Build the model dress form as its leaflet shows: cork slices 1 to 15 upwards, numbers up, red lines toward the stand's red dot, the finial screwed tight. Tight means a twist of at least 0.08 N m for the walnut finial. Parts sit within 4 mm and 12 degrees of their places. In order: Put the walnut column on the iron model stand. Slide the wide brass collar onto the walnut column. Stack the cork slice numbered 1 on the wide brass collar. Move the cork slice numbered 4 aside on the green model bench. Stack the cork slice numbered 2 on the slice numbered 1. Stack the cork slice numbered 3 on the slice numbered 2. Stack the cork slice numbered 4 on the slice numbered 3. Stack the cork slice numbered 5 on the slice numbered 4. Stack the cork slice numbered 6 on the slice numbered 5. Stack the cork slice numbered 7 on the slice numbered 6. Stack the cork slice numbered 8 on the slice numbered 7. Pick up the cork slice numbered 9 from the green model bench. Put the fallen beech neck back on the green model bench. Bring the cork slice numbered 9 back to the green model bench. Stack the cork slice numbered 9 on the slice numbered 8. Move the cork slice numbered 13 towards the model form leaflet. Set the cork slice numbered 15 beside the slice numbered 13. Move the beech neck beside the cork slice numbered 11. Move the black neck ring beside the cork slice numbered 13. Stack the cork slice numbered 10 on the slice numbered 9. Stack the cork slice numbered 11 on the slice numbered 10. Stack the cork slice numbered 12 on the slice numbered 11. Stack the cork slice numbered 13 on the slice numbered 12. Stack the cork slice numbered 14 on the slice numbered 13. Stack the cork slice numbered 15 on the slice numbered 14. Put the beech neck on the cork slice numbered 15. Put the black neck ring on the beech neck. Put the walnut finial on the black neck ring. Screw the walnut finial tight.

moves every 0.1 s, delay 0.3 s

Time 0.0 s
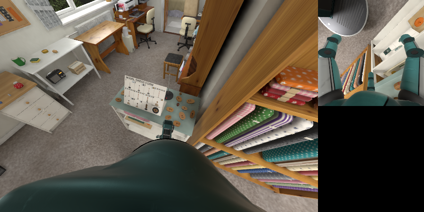C557 R512732307500600500520500598148t500416653i573542653m427542653e506647265 E512557

hold
R500496505503502500500
R501490512508504499500
R503481520514507499500
R504471527519511499500
R504462529521512499500
R503457526522512500500
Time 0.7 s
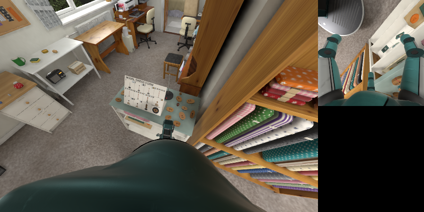C557 R512729311501600508524492597148t500416653i573542653m427542653e506647263 E512557

R503453521522512501500
R503451517521511501500
R502456512518509501500
R501465507514506501500
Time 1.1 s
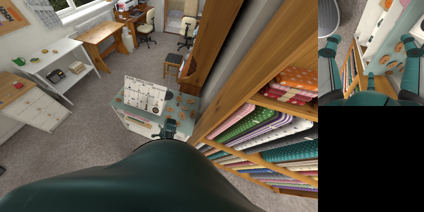C557 R514712323506593537540464584148t500416653i573542653m427542653e505649254 E512557

R501479504508504500500
R500492502
R500499501501500500500
R500500500
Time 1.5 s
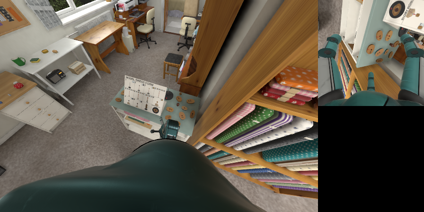C557 R515694328510582557550446568148t500416653i573542653m427542653e503649245 E512557

hold
B500500503
B500500510
B500500520
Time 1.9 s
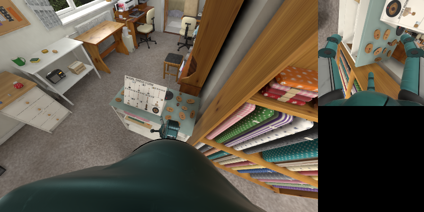C557 R515693328511581558550445567148t500416653i573542653m427542653e503649244 E512557

B500500530
R499500500 B500500540
B500500548
R499500500 B500500556
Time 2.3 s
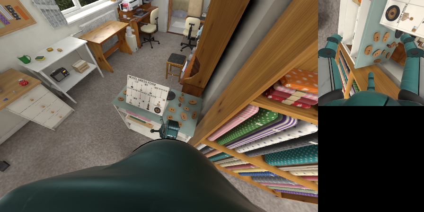C557 R515693329510581558550445567148t500416653i573542653m427542653e503649244 E512557

B500500563
B500500569
B500500574
B500500578
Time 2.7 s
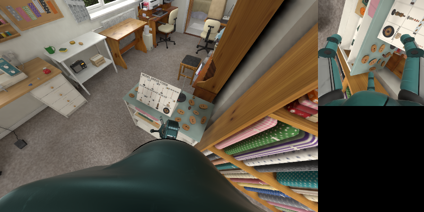C557 R515693329510581558550445567148t500416653i573542653m427542653e503649244 E512557

R499500500 B500500580
B500500581
B500500582
B500500581
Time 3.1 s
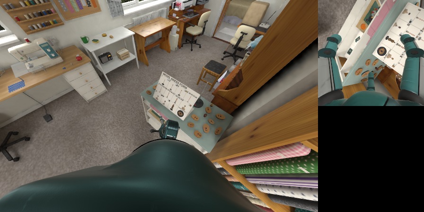C557 R515693329511581558550445567148t500416653i573542653m427542653e502649244 E512557

B500500579
B500500575
B500500570
B500500563
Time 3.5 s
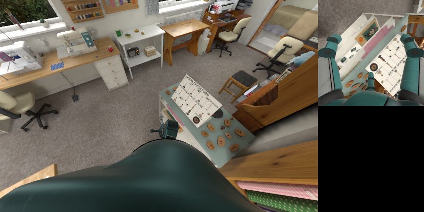C557 R515693329511581558550445567148t500416653i573542653m427542653e503649244 E512557

R501500500 B500500557
B500500549
B500500540
B500500531
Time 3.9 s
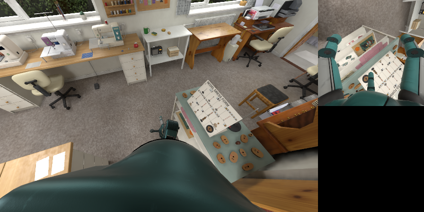C557 R515693329511581558550445567148t500416653i573542653m427542653e503649244 E512557

B500500522
B500500512
R501500500 B502500504
B507500503
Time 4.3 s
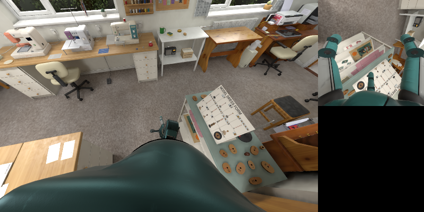C557 R515693329511581558550445567148t500416653i573542653m427542653e503649244 E512557

B514500508
B522500514
B530501519
B537501524
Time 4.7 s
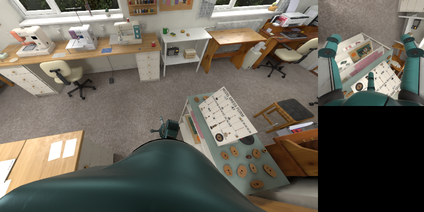C556 R515693329511581558550445567148t500416653i573542653m427542653e503649244 E512557

B543501527
B549501530
B555502534
B560502538
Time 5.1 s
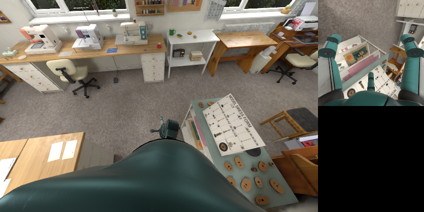C557 R515693329511581558550445567148t500416653i573542653m427542653e502649242 E512557

R499500502 B564502540
B567503542
B570503544
B572503544
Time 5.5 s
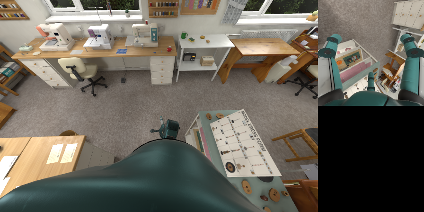C557 R515693329511581558550445567148t500416653i573542653m427542653e502649241 E512557

B573503544
B572503545
B572503545
B570503544
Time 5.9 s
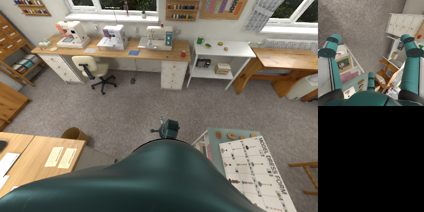C557 R515693329510581558550445567148t500416653i573542653m427542653e502649240 E512557

B568503542
B564503540
B561502537
B556502534
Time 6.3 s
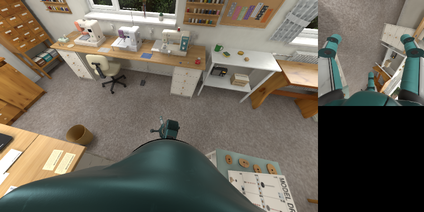C557 R515693328510581558550445567148t500416653i573542653m427542653e502649240 E512557

B551502532
B545502528
B538501522
B531501518
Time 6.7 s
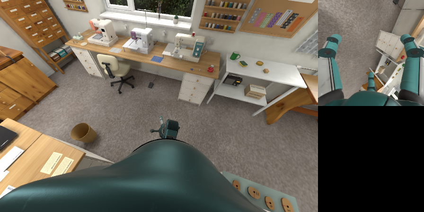C557 R515693328510581558550445567148t500416653i573542653m427542653e502649241 E512557

R501499498 B524501515
B516501510
B509501505
B504501500
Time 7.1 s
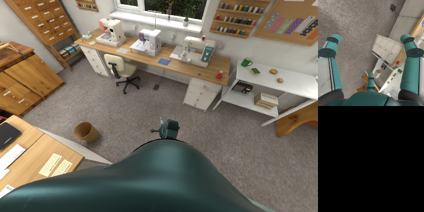C557 R515693328511581558550445567148t500416653i573542653m427542653e502649242 E512557

B504501496
B509500490
B515500484
B520500476
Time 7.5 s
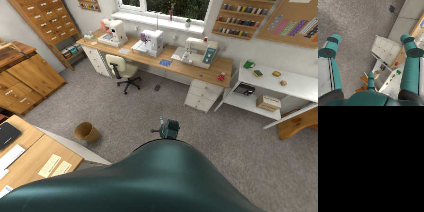C557 R515693329511581558550445567148t500416653i573542653m427542653e502649244 E512557

B524500469
B530499462
B535499456
R501500500 B539498451
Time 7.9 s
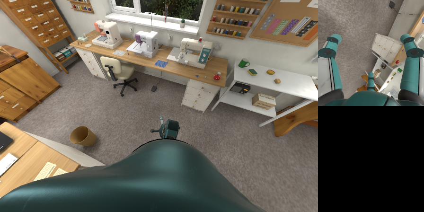C557 R515693329511581558550445567148t500416653i573542653m427542653e502649243 E512557

B543498446
R501501501 B547497442
B551497438
B555496434
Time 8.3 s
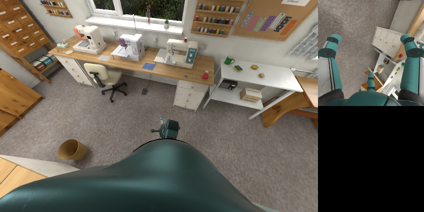C557 R515693329511581558550445567148t500416653i573542653m427542653e502649242 E512557

B559496430
B562495427
B565495424
B567494422
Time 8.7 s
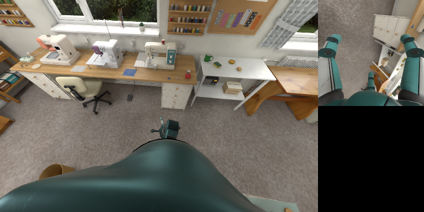C557 R515693329511581558550445567148t500416653i573542653m427542653e503649244 E512557

B569494420
R502500500 B571494419
B573494418
B574493417
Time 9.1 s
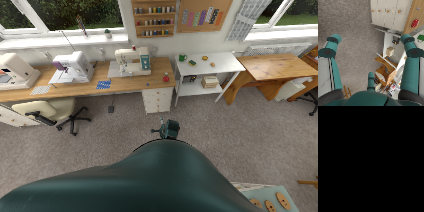C557 R516693328511581558550445567148t500416653i573542653m427542653e502649240 E512557

B575493416
B575493416
B575493416
B575493416
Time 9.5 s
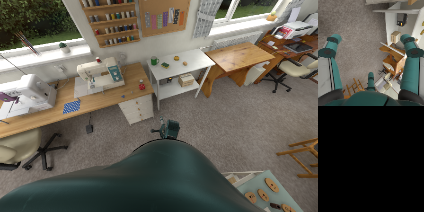C557 R516693328511581558550445567148t500416653i573542653m427542653e502649240 E512557

B575493417
B573494418
B572494420
B571494420
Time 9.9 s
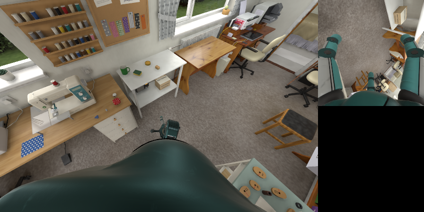C557 R516693328511581558550445567148t500416653i573542653m427542653e502649240 E512557

B569494422
B566494425
B564495428
B561495433
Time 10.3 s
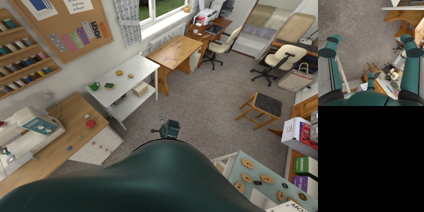C557 R516693328511581558550445567148t500416653i573542653m427542653e502649240 E512557

B558496437
B554496442
B551496446
B547497450
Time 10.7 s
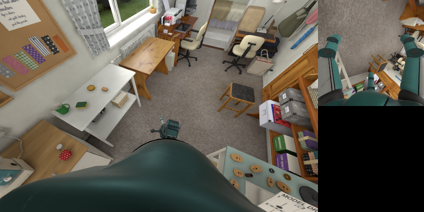C557 R516693328511581558550445567148t500416653i573542653m427542653e502649241 E512557

B543497457
B538498461
R499499499 B533498467
B529499473
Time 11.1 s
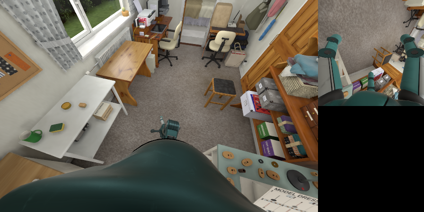C557 R515693328510581558550445567148t500416653i573542653m427542653e502649241 E512557

B525499479
B520499484
R499500499 B514500488
R499500499 B509500493
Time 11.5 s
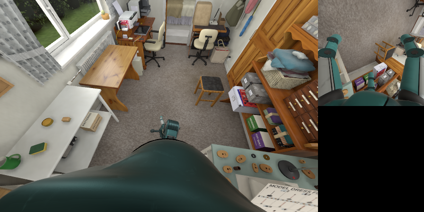C557 R515693328510581558550445567148t500416653i573542653m427542653e502649242 E512557

hold
hold
hold
hold
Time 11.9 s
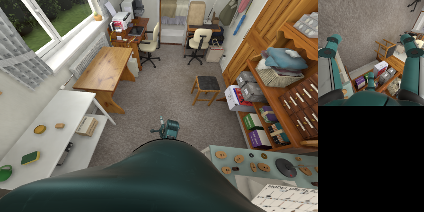C557 R515693328510581558550445567148t500416653i573542653m427542653e502649243 E512557

hold
hold
hold
hold
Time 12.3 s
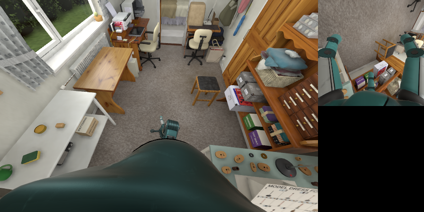C557 R515693329511581558550445567148t500416653i573542653m427542653e503649244 E512557

hold
E497500
E480499
E451498
